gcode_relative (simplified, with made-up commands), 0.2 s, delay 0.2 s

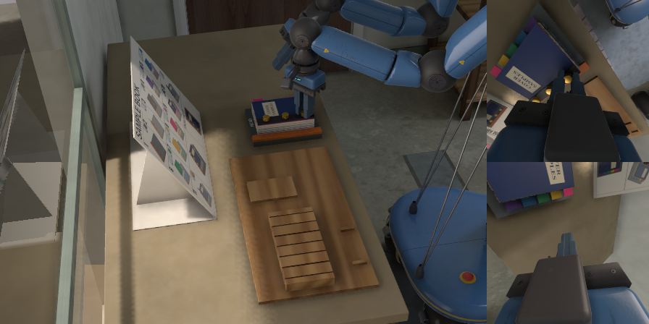R 603 -168 108, 64 6 -76, 77 0 64, 0. L 565 9 73, 0 0 -100, -61 79 0, 16. Base. Camera 877 1413 1109, -8 -76 -64, -99 14 -5

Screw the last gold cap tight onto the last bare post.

T2 G91 G1 X0.0 Y0.0 Z0.0 A0.0 B0.0 C0.0 S30.9
